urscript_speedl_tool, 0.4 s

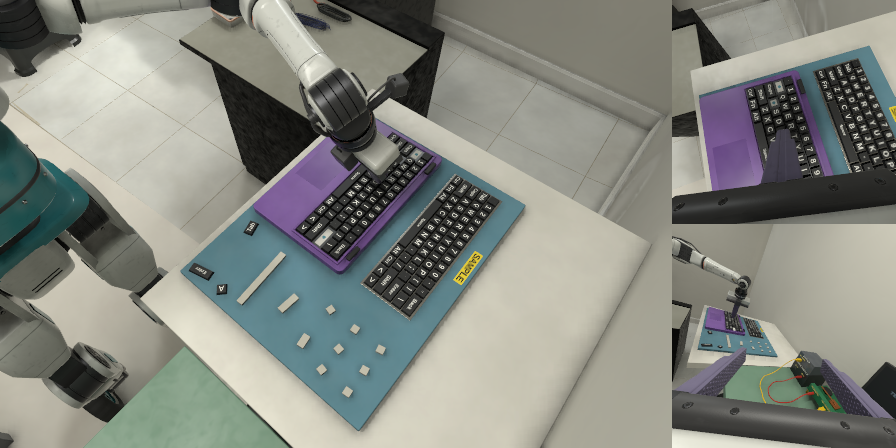R -423 442 -30, 93 19 31, 35 -29 -89, 128. L 63 655 492, 27 93 24, 67 0 -74, 0. Base. Camera 1559, -2 86 51, 100 2 0

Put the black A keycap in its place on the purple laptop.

speedl(in_tool([0.000, 0.000, 0.000, 0.00, 0.00, 0.00]), a=5) # right
rq_move(0) # right
speedl(in_tool([-0.025, -0.001, -0.095, -0.19, 0.00, 0.51]), a=5) # left
rq_move(201) # left
set_base([0.000, 0.000, 0.000])
